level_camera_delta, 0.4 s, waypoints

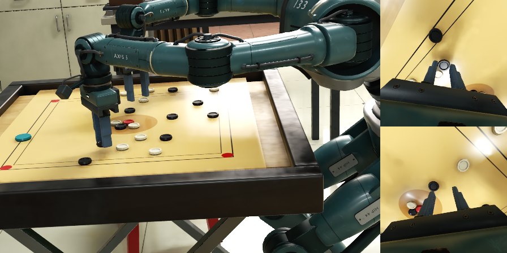R -174 482 1629, 0 100 0, 69 0 73, 42. L -230 495 1335, 0 100 0, -48 0 88, 30. Base. Camera 527, -2 34 94, 100 7 0

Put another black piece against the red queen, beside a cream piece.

R562505618500527500500 L558500639501500500499 B500500500
